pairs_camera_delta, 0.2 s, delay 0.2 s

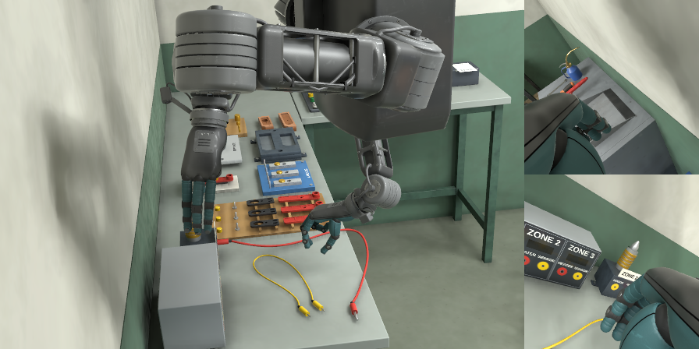R 135 176 1794, -22 87 45, -89 -37 26, 25, tips 15 27 125, 24 67 125, 7 67 125, -10 40 66. L -113 55 1244, -3 85 53, 7 -52 85, 96, tips 15 12 123, 21 -106 124, 4 -106 125, -13 -107 122. Base. Camera 1050, -7 -90 -42

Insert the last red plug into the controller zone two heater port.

R: position x=+35 y=+22 z=-31 rotation rx=-9.7 ry=-10.2 rz=-9.2 grip=+1 thumb thumb_x=+0 thumb_y=+0 thumb_z=+0 middle middle_x=+0 middle_y=+0 middle_z=+0 ring ring_x=+0 ring_y=+0 ring_z=+0 | L: position x=+0 y=+0 z=+0
